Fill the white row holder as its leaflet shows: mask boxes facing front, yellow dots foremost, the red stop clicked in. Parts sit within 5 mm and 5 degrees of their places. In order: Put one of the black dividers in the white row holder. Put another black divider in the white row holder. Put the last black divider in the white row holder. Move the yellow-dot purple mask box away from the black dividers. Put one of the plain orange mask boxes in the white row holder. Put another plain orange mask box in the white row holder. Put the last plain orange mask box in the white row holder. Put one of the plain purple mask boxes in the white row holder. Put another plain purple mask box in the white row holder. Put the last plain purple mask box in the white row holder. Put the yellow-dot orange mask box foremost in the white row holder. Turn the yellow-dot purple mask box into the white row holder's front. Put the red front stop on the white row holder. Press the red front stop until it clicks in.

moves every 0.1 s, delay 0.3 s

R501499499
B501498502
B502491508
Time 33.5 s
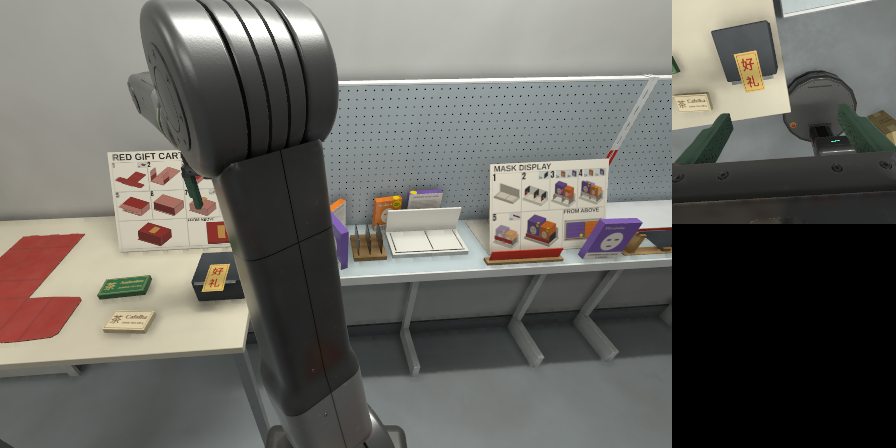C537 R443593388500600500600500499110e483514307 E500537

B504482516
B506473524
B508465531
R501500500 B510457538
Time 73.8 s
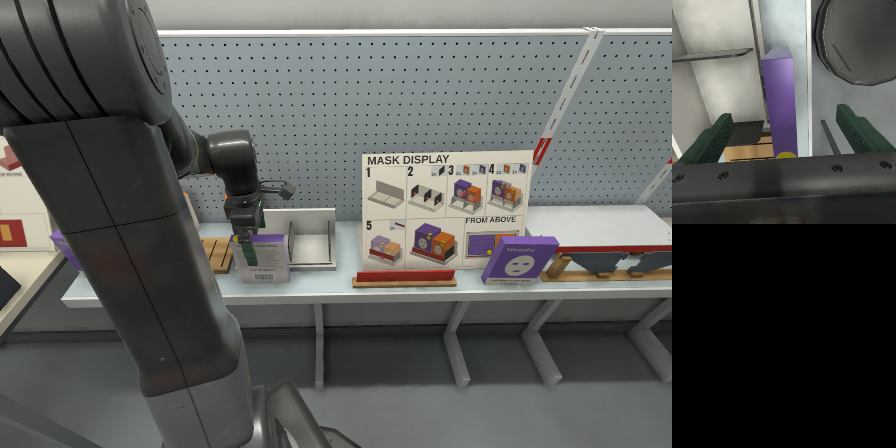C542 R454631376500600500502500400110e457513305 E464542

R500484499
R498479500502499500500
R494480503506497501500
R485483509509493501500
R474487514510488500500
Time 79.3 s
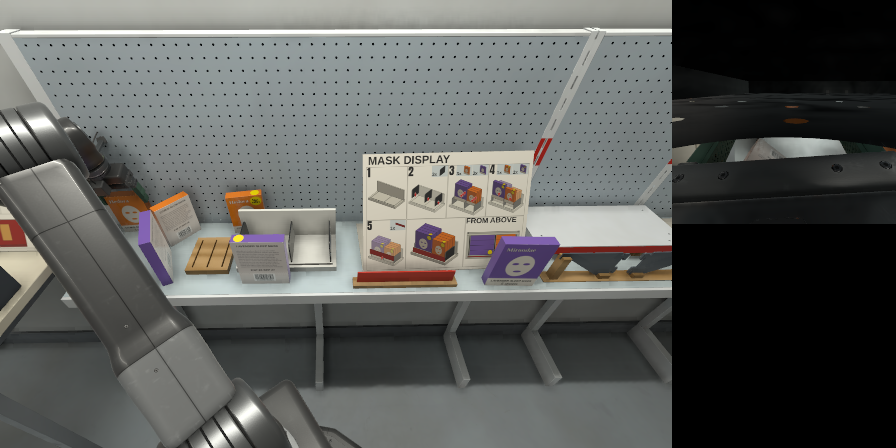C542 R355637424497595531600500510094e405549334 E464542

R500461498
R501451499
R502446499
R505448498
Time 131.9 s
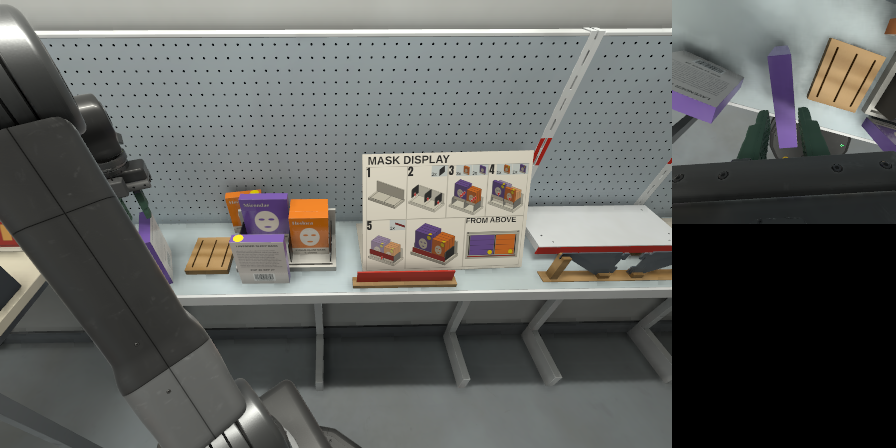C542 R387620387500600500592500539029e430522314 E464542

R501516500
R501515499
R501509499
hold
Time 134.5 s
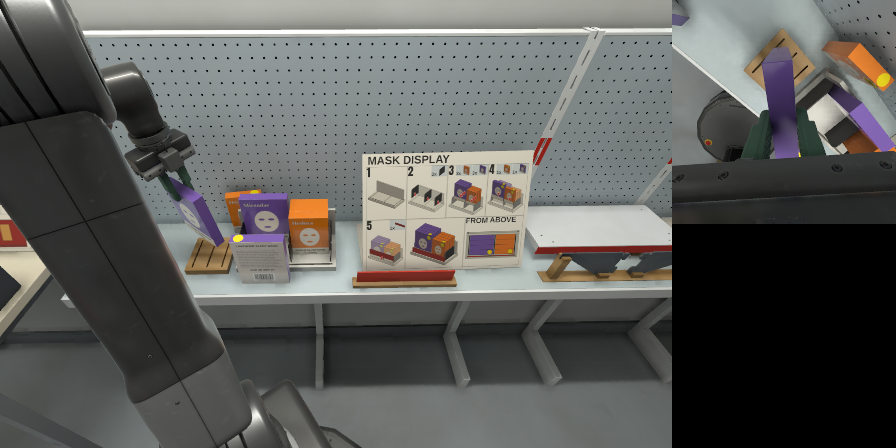C542 R417607392507599509557489581024e445515306 E464542

R543499505499477496500
R540499505499478497500
R531498504500483497500
R521498502500489498500
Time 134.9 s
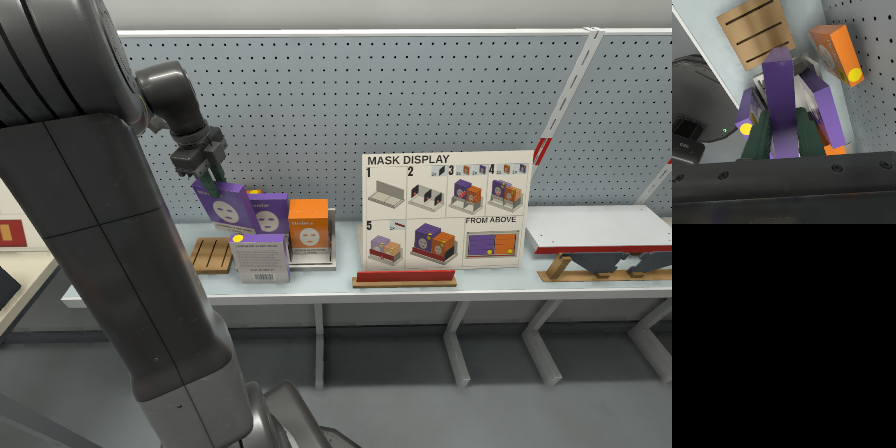C542 R436606394509599510525488596024e451514305 E464542

R510499500500494499500
hold
R500499499
hold
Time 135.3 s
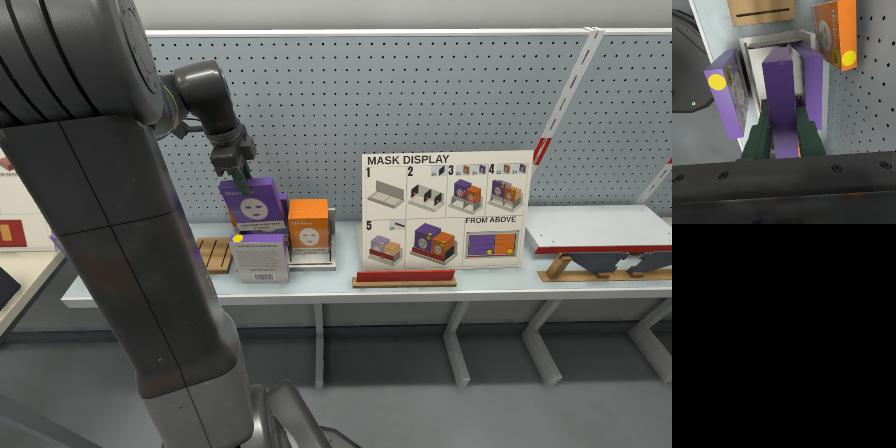C542 R450606396509599512499488599024e455513305 E464542

hold
hold
R499499499
hold
R499499499
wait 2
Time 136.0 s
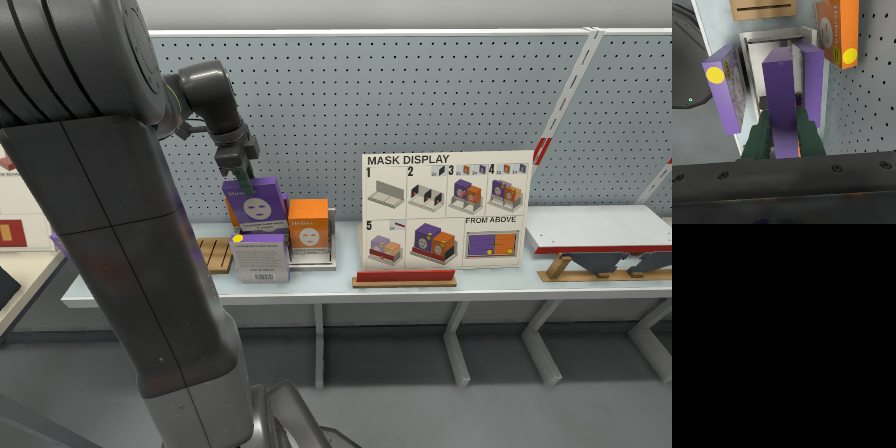C542 R451606396509599512498488599024e455513305 E464542

hold
R501505499
R501510499
R498509500500501499500
R495505500500501500500
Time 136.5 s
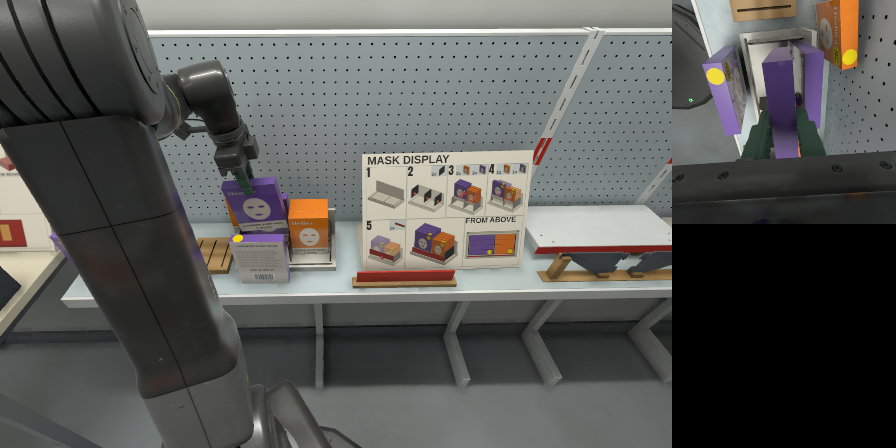C542 R451606396509599512498488599024e455513305 E464542

R499505500500500504500
R506508500500500507500
R510515500500500507500
R509522501500500505500
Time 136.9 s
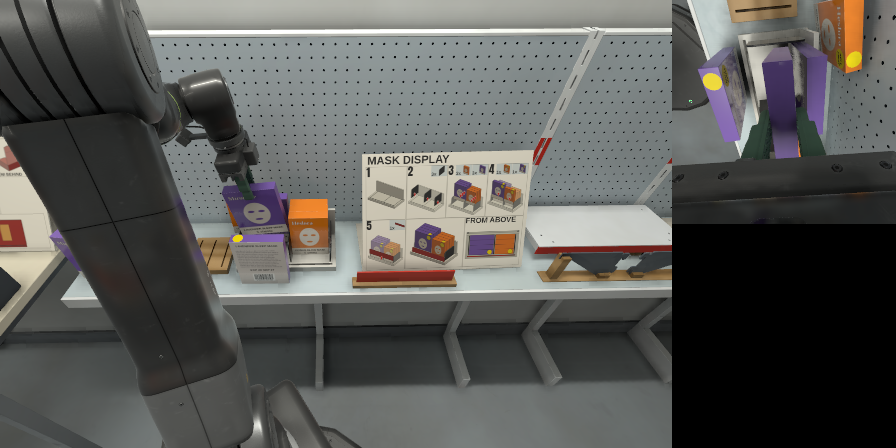C542 R450610397510599512498488599024e454514306 E464542

R505525501
R502523502
R500517502
R500509502
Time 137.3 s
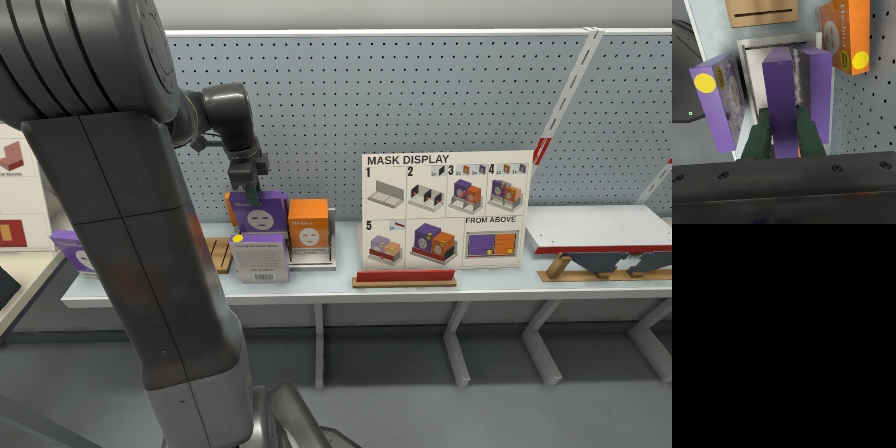C542 R453617397500599511499489599024e456514309 E464542

R500504500
R500503499
hold
hold
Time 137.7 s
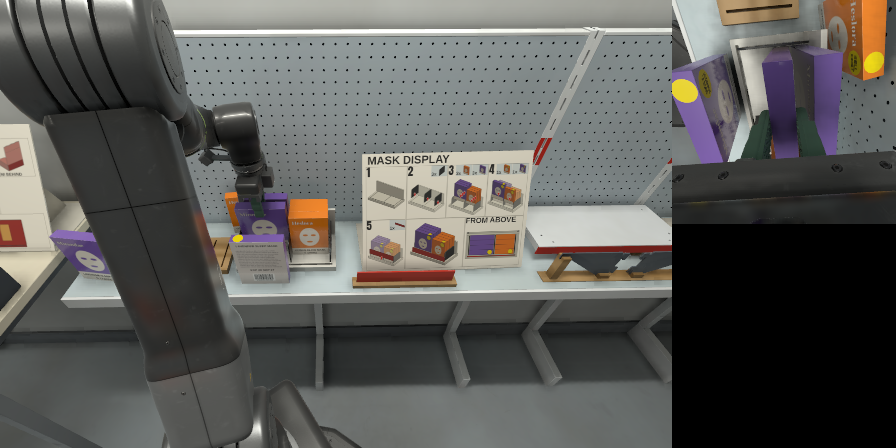C542 R453625399500599511499489599024e455516314 E464542

R500500499500500500514
R500500499500500500505
hold
hold
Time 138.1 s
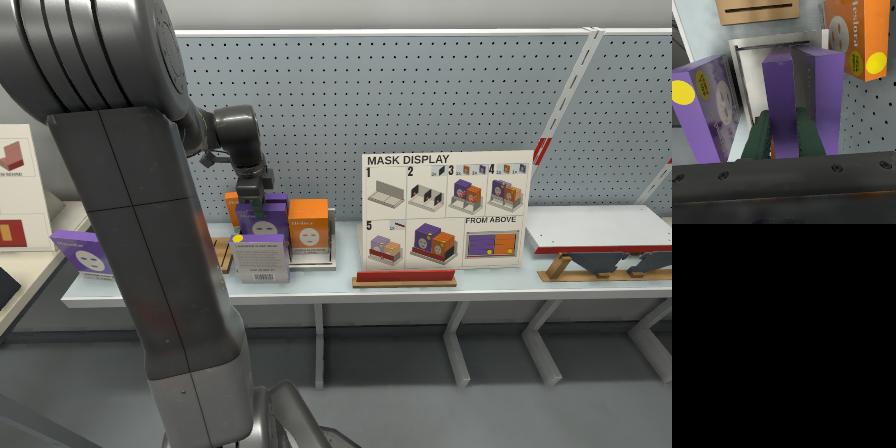C542 R453626399500599511499489599024e455516315 E464542

R500499499
hold
R500498499
R500490499
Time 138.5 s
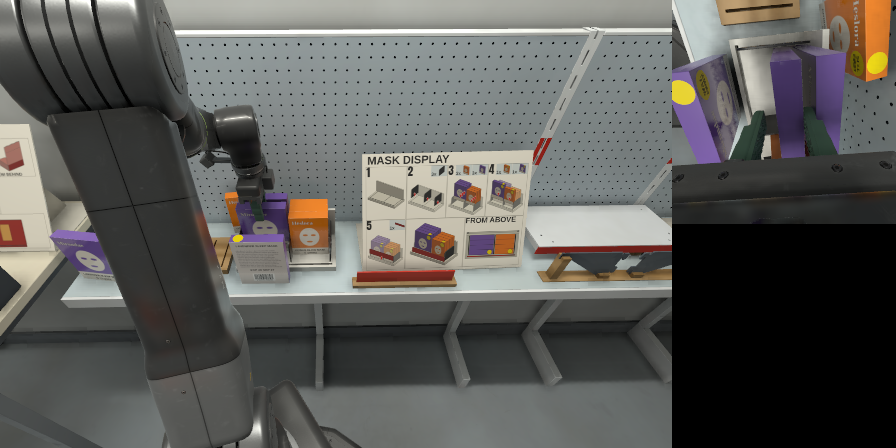C542 R453626399500599511499489599032e455517315 E464542

R499483499
R493483498
R484487496
R469492493499501500500
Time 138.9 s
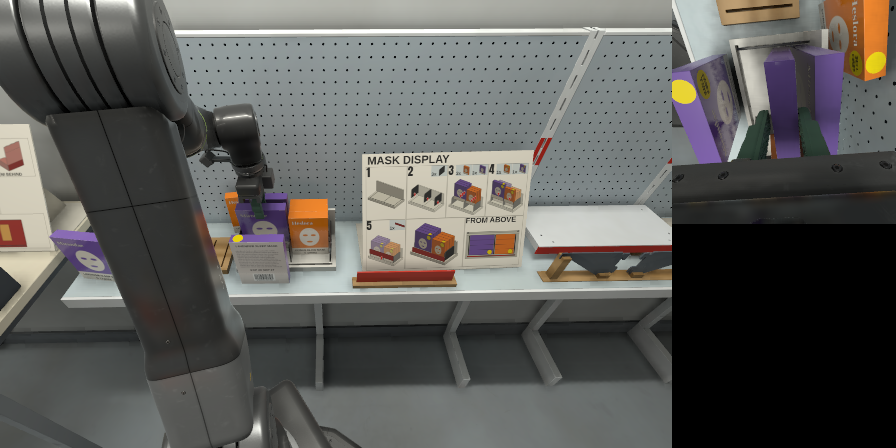C542 R454624398500599511499489599029e455516314 E464542

R456497490499502500500
R448500489499502500500
R446499489498502500500
R446499489498502501500
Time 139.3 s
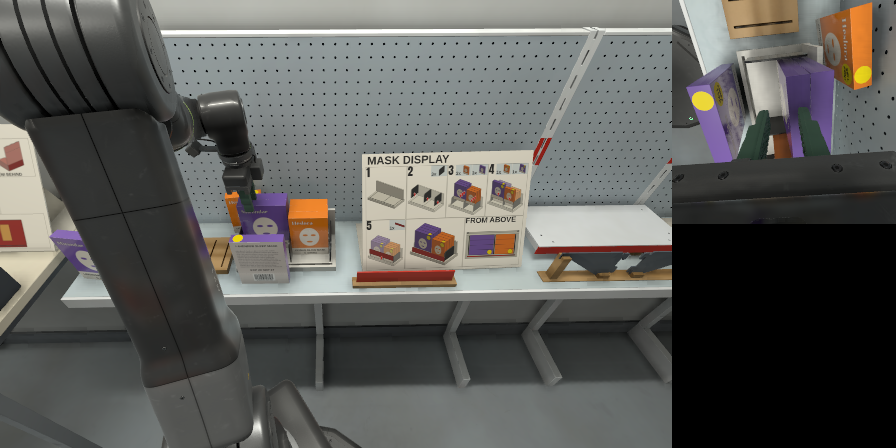C542 R446619397500599511500489599029e454515311 E464542

R446500488498502501500
R447499488498503501500
R447499489498503501500
R446499489498502501500
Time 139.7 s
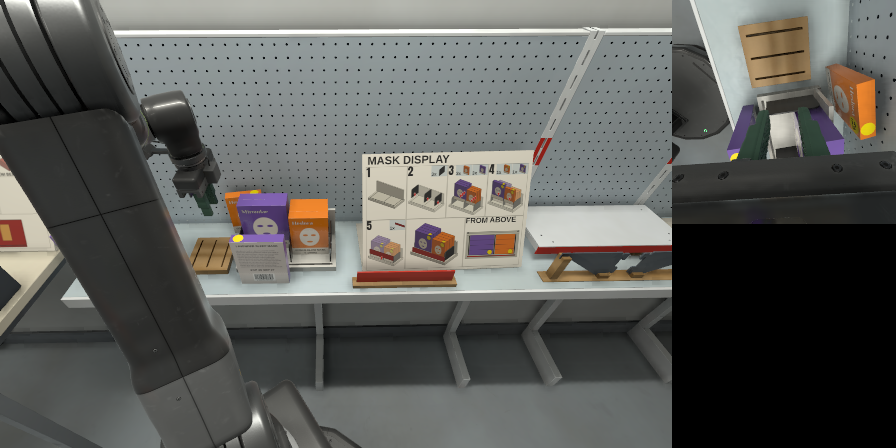C542 R423619393501600509503491600029e446516310 E464542

R446500489498502501500
R446499489498502500500
R447499489498502500500
R447499488498502501500
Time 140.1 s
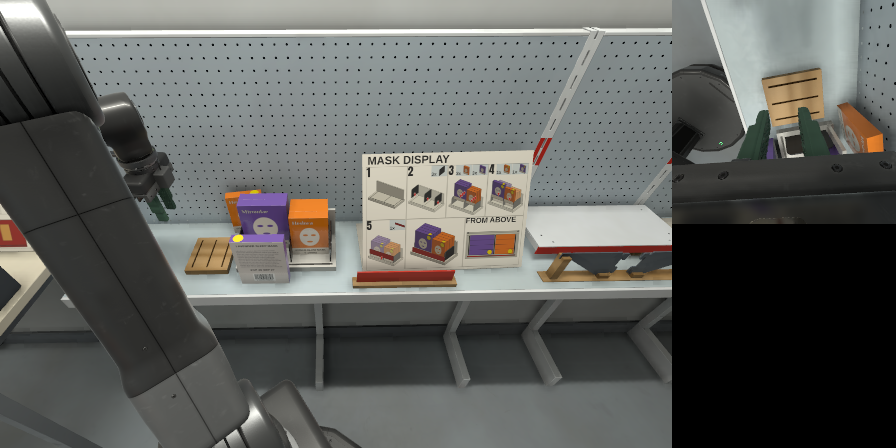C542 R400619389501600506507494600029e437519311 E464542

R447499488498502501500
R448499489499502501500
R452500490499502501500
R463499492499502501500
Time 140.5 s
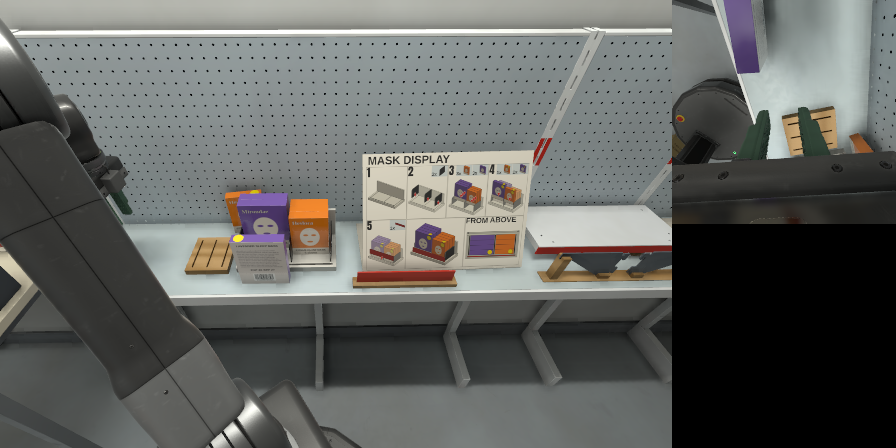C542 R376619384501600503510497599029e425523313 E464542

R475499495
R488499497
R497499498499500500500
hold
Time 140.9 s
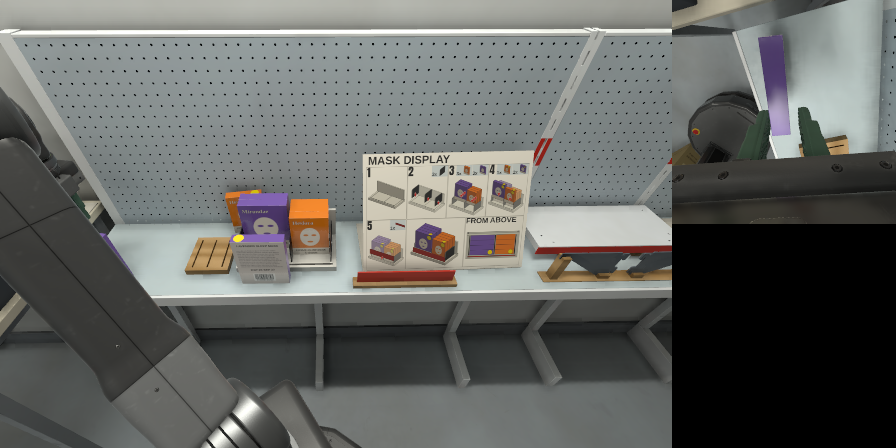C542 R356619380501600501514499599029e414530314 E464542

hold
R501500500
hold
hold
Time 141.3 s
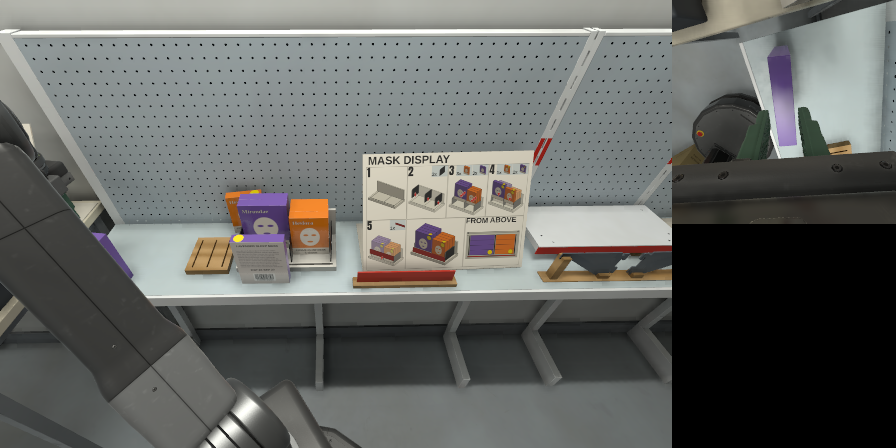C542 R352618379501600500514500599029e412531315 E464542

R502499500
hold
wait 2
R501504500500500500518
R502508499
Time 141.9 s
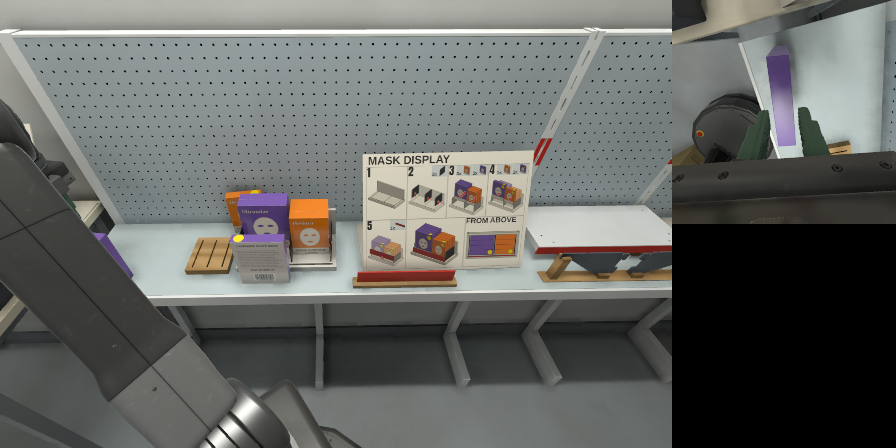C542 R353619380501600500514500599029e412531315 E464542

R502510499
R502510499500499501500
R501513499
R501515499
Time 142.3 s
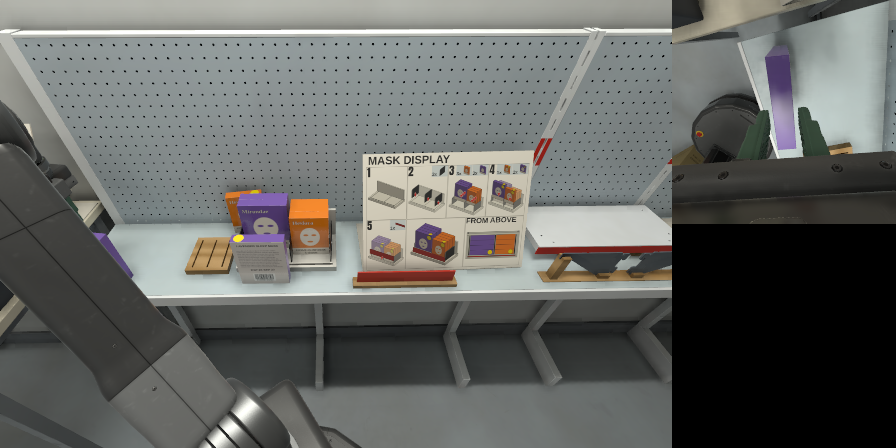C542 R353621379501600500514500599037e412532315 E464542

R501516499
R501514500
R501509500
hold
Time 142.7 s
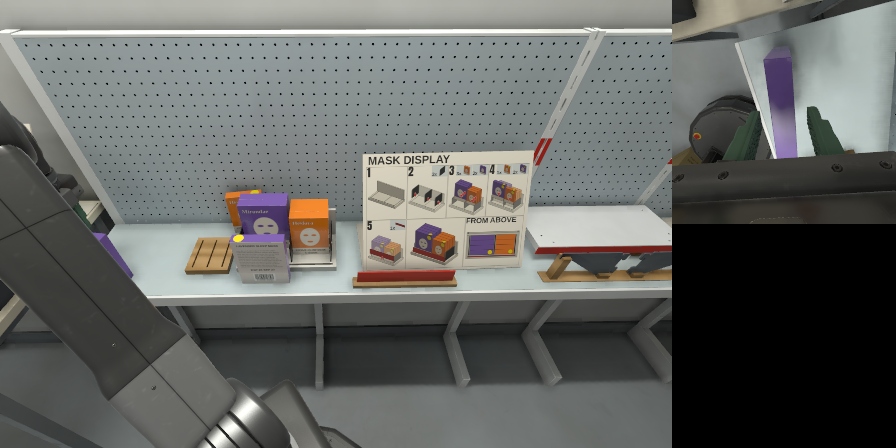C542 R353627379500600500513500599047e411533316 E464542

hold
hold
hold
hold
R501498499
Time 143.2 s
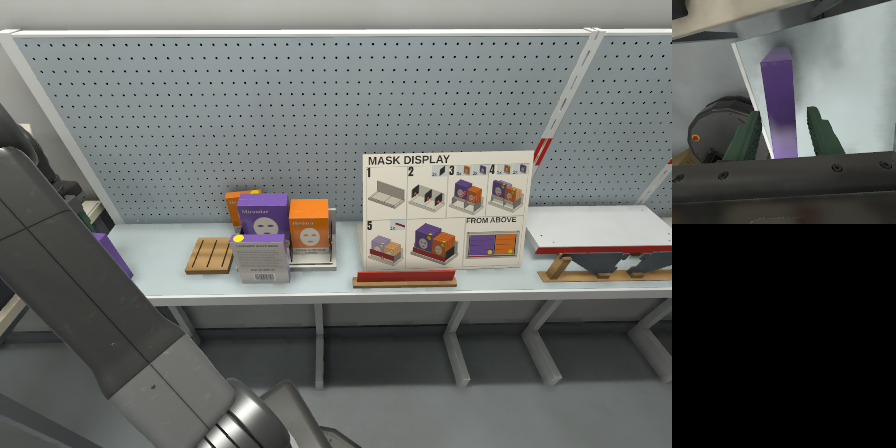C542 R353631379500600500513500599047e410534317 E464542

hold
hold
hold
R501500499500500500460
R501499499500500500460
R501499500500500500460
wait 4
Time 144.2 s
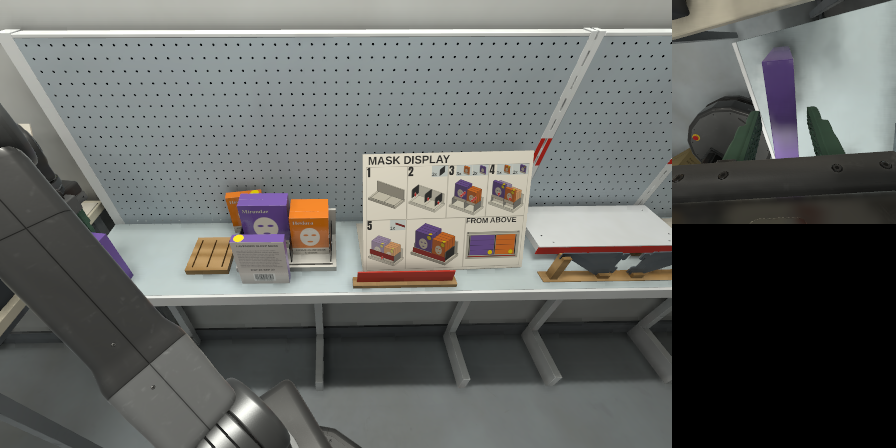C542 R353630379500600500513500599047e410534317 E464542

R501499499501500500460
R501499499501500500475
hold
R501493500
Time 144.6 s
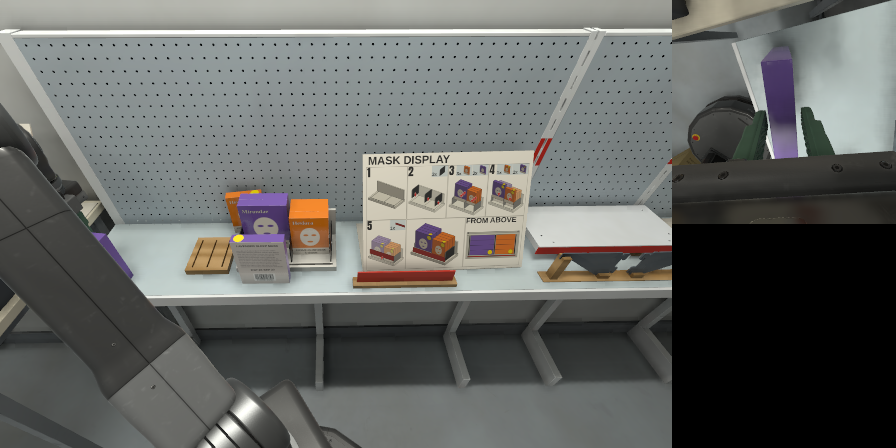C542 R353631379500600500513500599025e410534317 E464542

R501483500
R507471501501500499500
R516462502503500498500
R527460503504499497500
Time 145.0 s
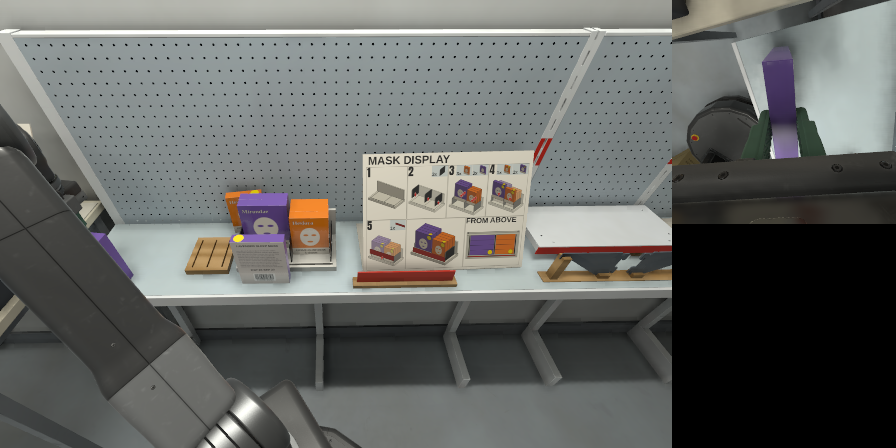C542 R353630379500600500513500599024e410533316 E464542

R537466504503498497500
R545475505503498497500
R550482506502498498500
R552488506502498498500
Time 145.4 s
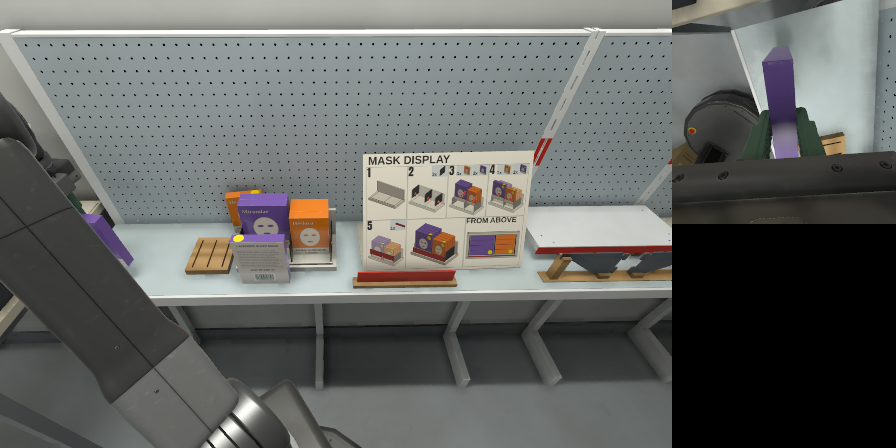C542 R359615380503600504512496599024e417528312 E464542

R553493505501498498500
R553496505501498499500
R553497505501498499500
R553498505501497499500
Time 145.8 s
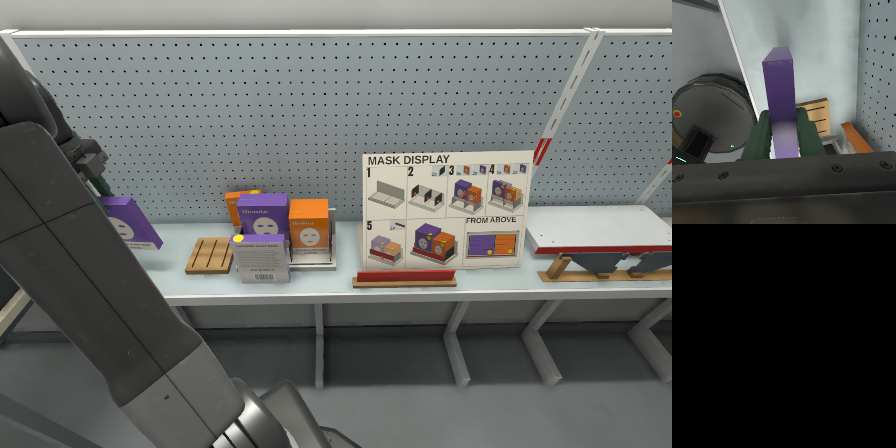C542 R380607383506600507509492599024e429520308 E464542

R553499505501497498500
R553499506501498498500
R553498505501498499500
R553498505501498499500
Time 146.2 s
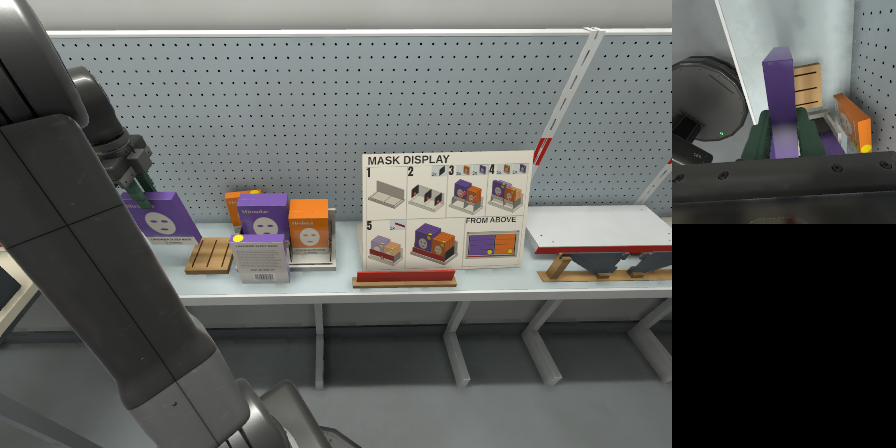C542 R402606385507599509505491599024e441515304 E464542

R553499505501498498500
R551499505501498498500
R549499505501498499500
R542499504501498499500
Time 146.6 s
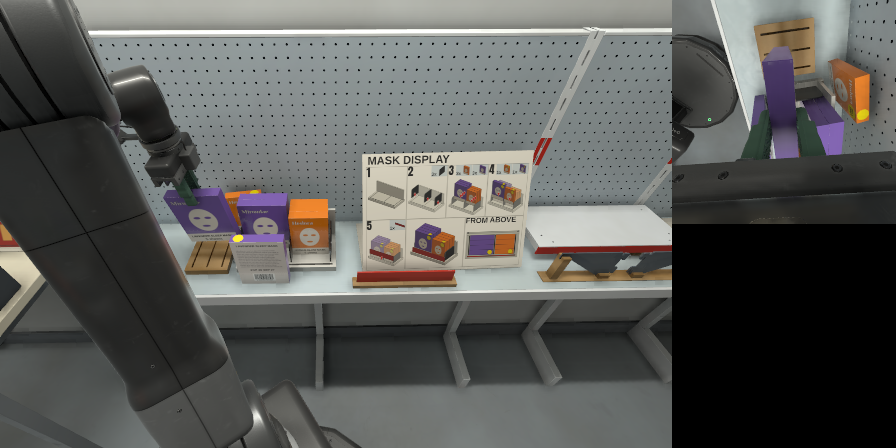C542 R425606387508599510502489599024e450513301 E464542

R532499503
R519499501
hold
hold
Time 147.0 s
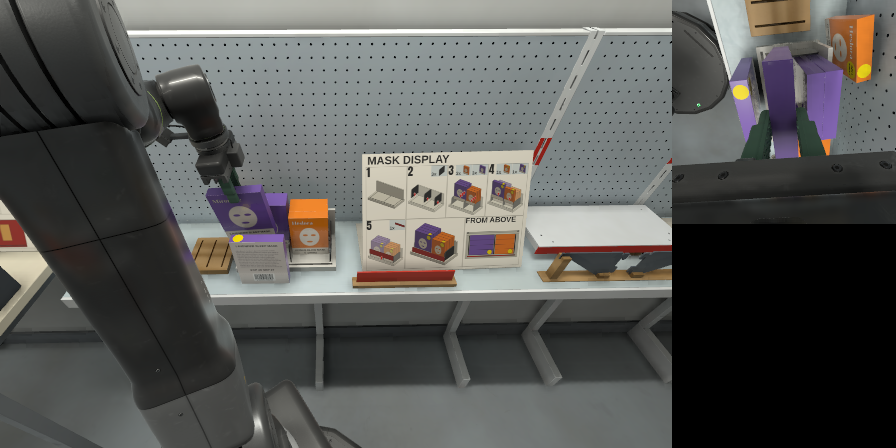C542 R446606390509599512498488599024e455512299 E464542

hold
hold
hold
hold
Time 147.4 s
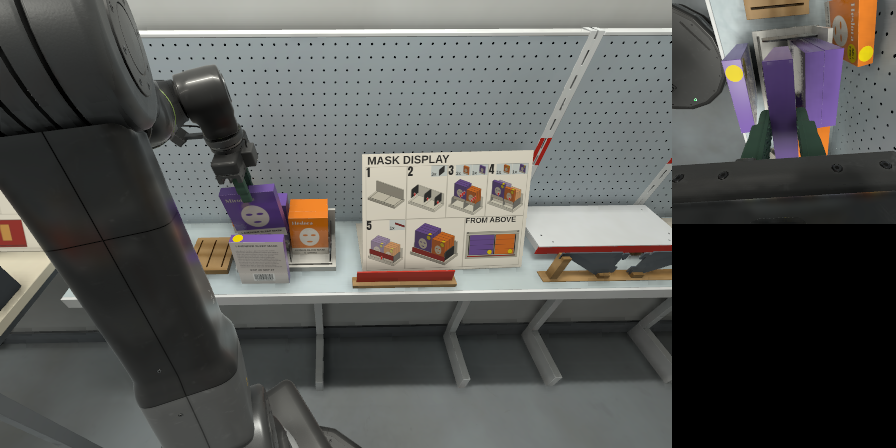C542 R451606390509599512498488599024e457512299 E464542

hold
R499499499
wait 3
R501505500500499499500
R501510500
R498509500
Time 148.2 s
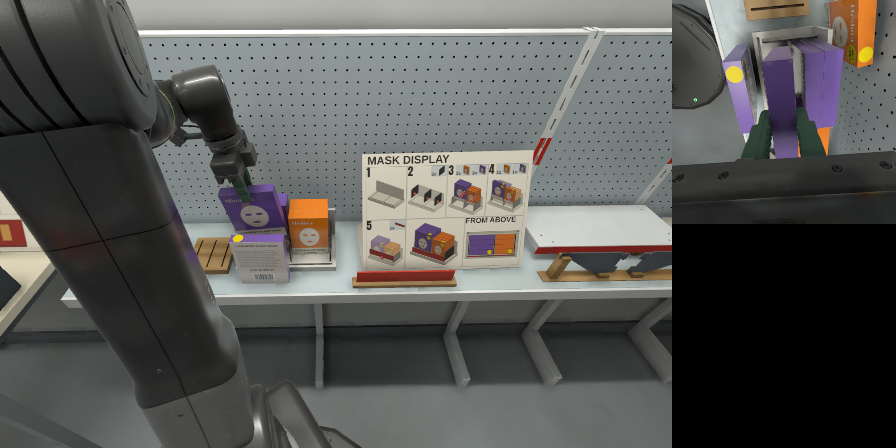C542 R451606390510599512498488599024e457512299 E464542

R495506499500500501500
R499506499500500504500
R506508500500500507500
R510514501500500507500
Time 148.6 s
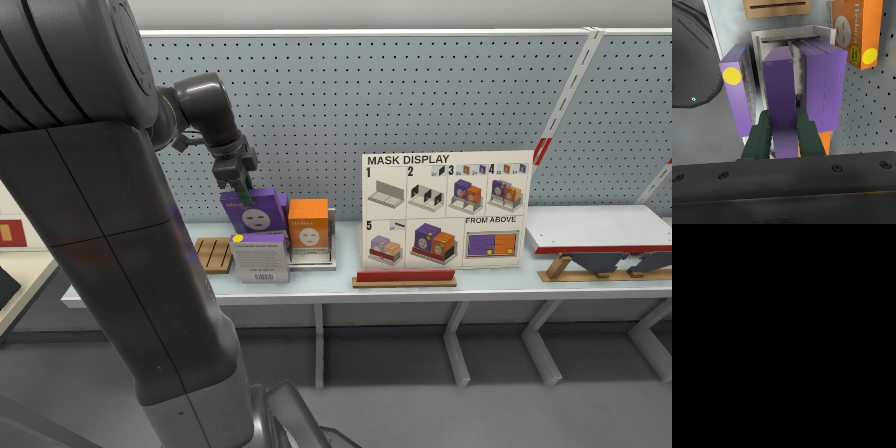C542 R451610390510599512497488599024e456512301 E464542

R509521501500500505500
R505525502
R502524502
R500517502
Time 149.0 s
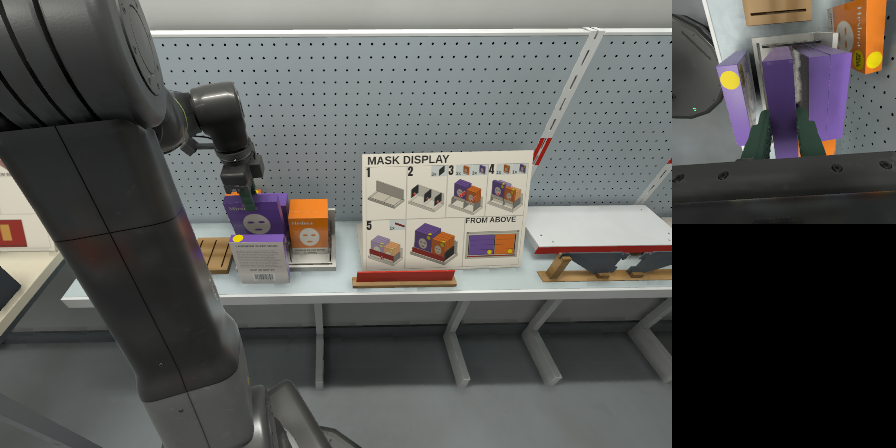C542 R452614391502599512498488599024e457512303 E464542

R500509502
R500505501
R500503499
hold
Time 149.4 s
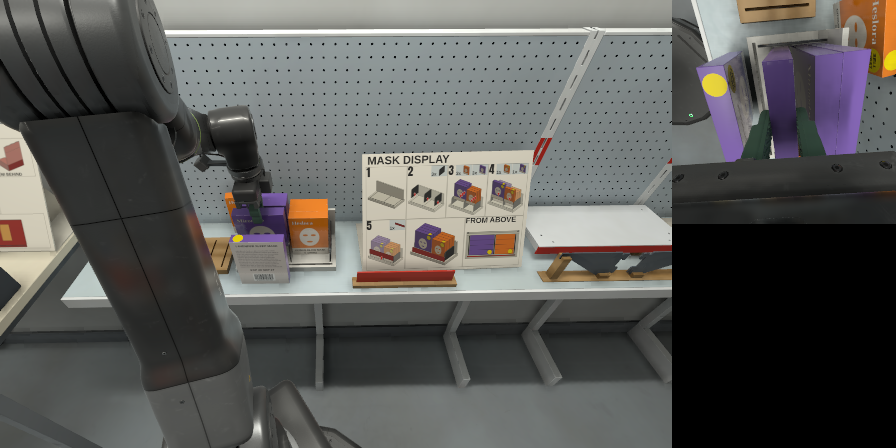C542 R454624392500599512498488599024e456514308 E464542

hold
R500500499500500500500
hold
R500500499500500500514
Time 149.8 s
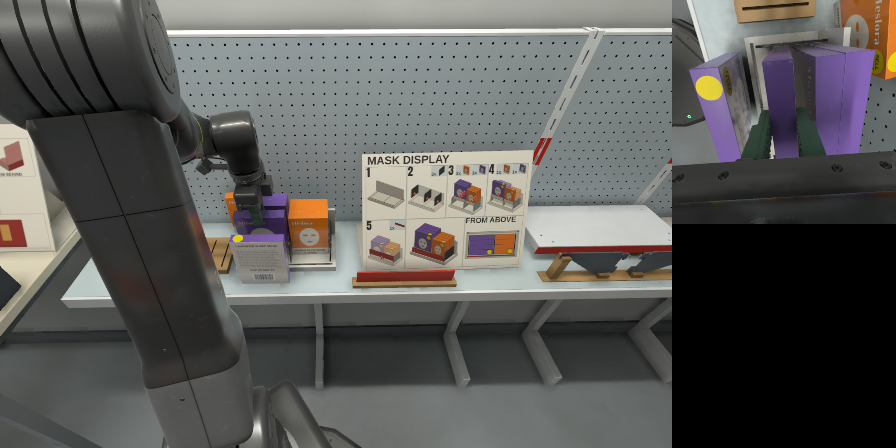C542 R454626392500599512499488599024e456515310 E464542

R500500499500500500505
hold
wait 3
R500498499
R500491499
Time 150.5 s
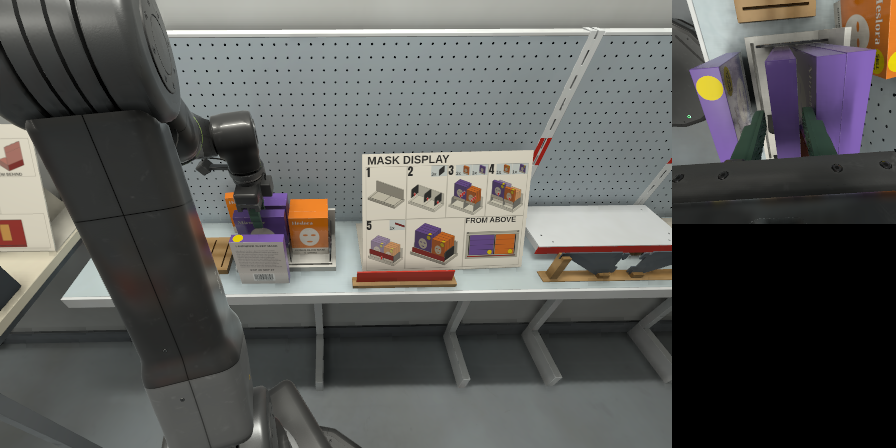C542 R454626392500599512499488599029e456515310 E464542

R500484500
R499481500501501500500
R498482502502504501500
R494485509504512503500
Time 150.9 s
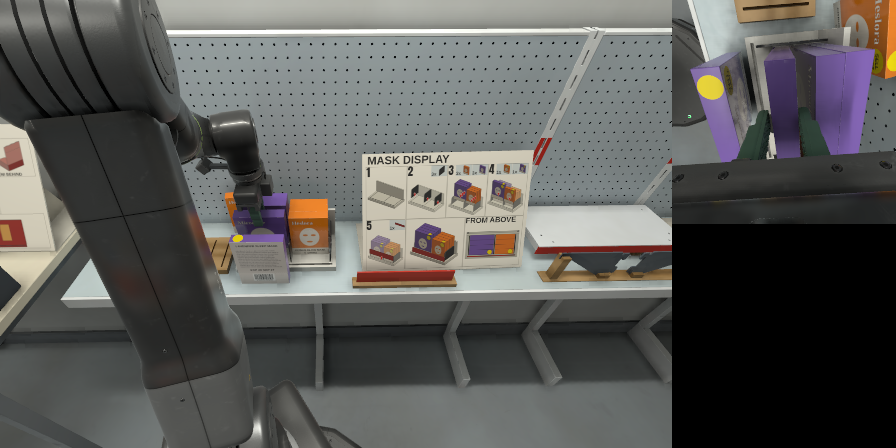C542 R454625392500599512499488599029e456514309 E464542

R491489516505521505500
R488493521504527506500
R486496523503529507500
R486498523502530507500
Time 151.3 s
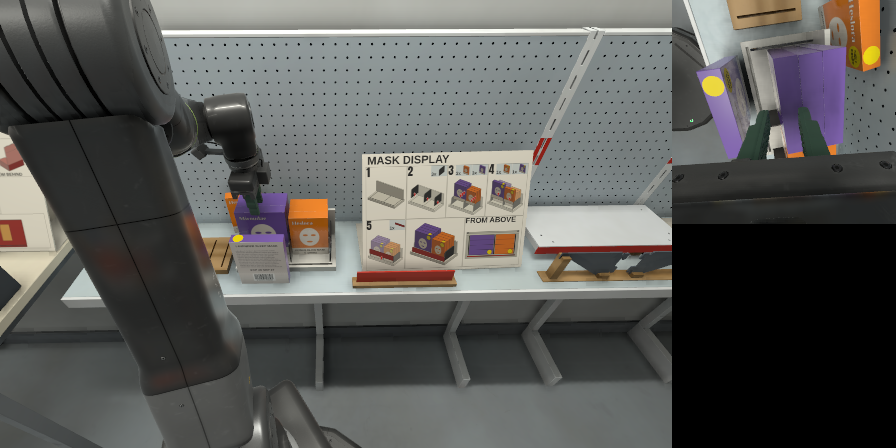C542 R452617394499599515507485599029e457513305 E464542

R486499522502531507500
R486499522501531508500
R486500522501530508500
R487502522501530508500
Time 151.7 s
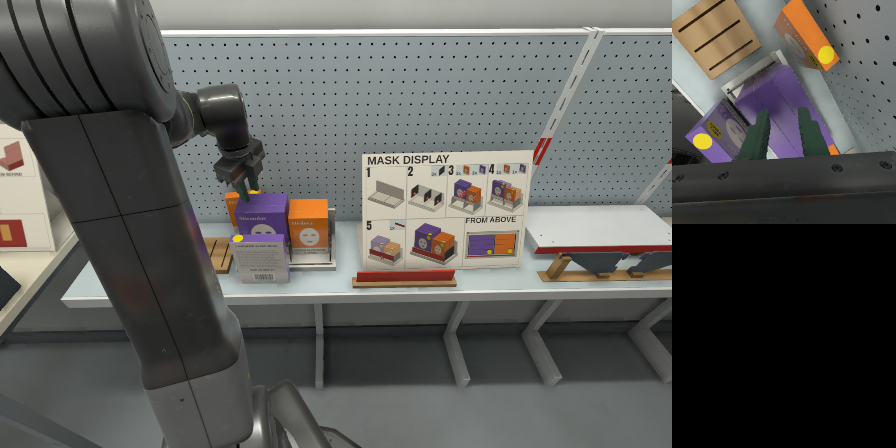C542 R447615404498598521549483586029e455515310 E464542

R487503522501530508500
R487506521501529508500
R488511519501526507500
R492513513500518505500
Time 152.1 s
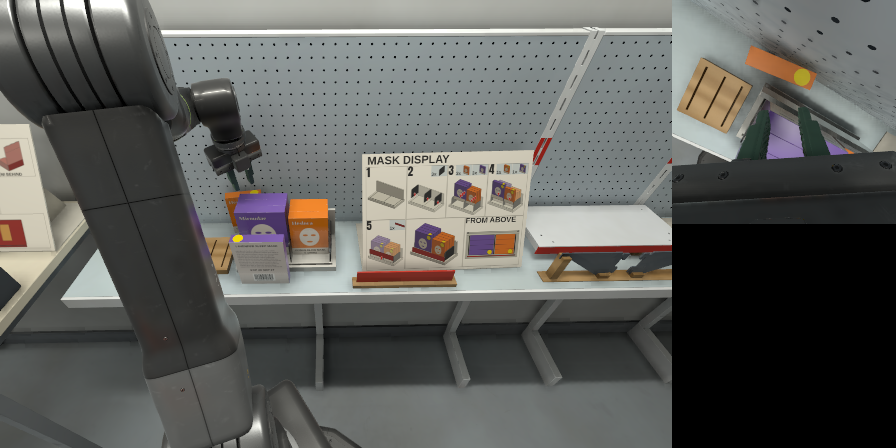C542 R441616414497597523584490554029e452518318 E464542

R496513507500510503500
R499508502
hold
R500499498501500500500
